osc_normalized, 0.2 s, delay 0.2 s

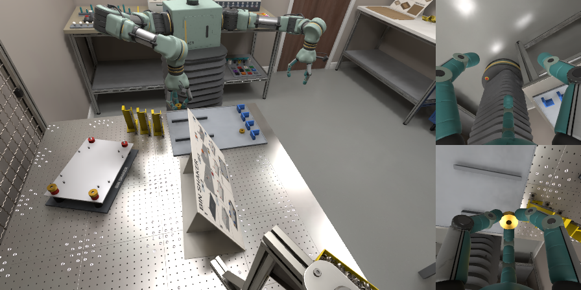R 517 -251 176, 1 1 -100, -52 -85 -1, 23, tips 0 -19 146, 17 10 146, -16 10 146. L 487 425 179, 0 0 -100, 97 -23 0, 94, tips 0 55 146, 47 -27 147, -47 -27 147. Base. Camera 1349 -493 767, -64 34 -69, 42 90 6

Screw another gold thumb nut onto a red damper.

[-0.032, -0.295, 0.048, -0.008, -0.002, 0.165, 0.89, 0.000, 0.000, 0.000, -0.007, -0.003, -0.004, 0.000, 0.000, 0.000, 0.000, -0.002, 0.001, 0.000, 0.000, 0.000, -0.31, 0.000, 0.000, 0.000, 0.000, 0.000, 0.000, 0.000, 0.000, 0.000, 0.000, 0.000, 0.000]
